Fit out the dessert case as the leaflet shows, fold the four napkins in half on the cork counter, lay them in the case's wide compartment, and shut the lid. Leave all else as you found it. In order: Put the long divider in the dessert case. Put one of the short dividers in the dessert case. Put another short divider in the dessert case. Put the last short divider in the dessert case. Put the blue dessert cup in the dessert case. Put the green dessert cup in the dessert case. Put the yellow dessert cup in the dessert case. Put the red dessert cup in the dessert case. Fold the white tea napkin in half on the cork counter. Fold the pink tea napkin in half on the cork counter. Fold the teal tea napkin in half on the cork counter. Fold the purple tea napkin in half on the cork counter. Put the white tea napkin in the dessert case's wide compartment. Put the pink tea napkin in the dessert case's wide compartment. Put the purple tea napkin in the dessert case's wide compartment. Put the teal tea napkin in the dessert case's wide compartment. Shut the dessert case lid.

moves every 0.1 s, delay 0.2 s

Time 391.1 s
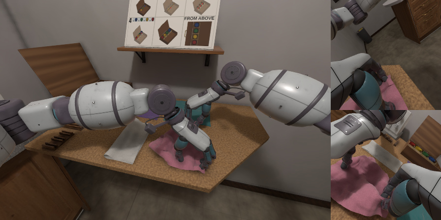C532 R532592368500600501401500514000t522552651i530569654m506566653e631558286 L523602326501600502404500529056t521480653i530404654m506404655e387556322 E510532

L500503500
L500504500t501500500
hold
L500503500
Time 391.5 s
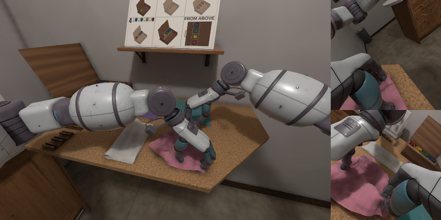C532 R532592368500600501401500514000t522552651i530569654m506566653e631558286 L523603326501600502404500529056t521480653i530404654m506404655e387557322 E510532

Li501500501
Lt501499500
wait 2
Lt500497500i500503500m500503500
Lt500494500i500506500m500506500
Lt500490500i500510500m500509500
Lt500488500i500513500m500511500
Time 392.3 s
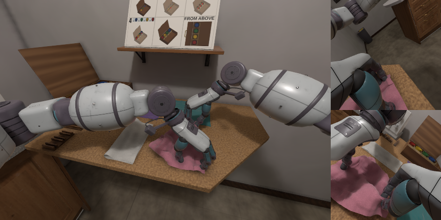C532 R532592368500600501401500514000t522552651i530569654m506566653e631558286 L523603326501600502404501529055t521480653i530405655m506404655e387557322 E510532

Lt500489500i500514500m500506500
Lt500496500i500509499m500506500
L498504501500501501500t500497500i500511499m500504500
Lt500499500i500510498m500501500
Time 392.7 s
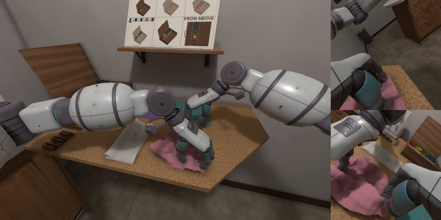C532 R532592368500600501401500514000t522552651i530569654m506566653e631558286 L523602326502600502404501529038t521470653i530408656m506415655e387557322 E510532

Lt500495499i500512498m500501499
Lt501493498i500513497m500502499
hold
hold
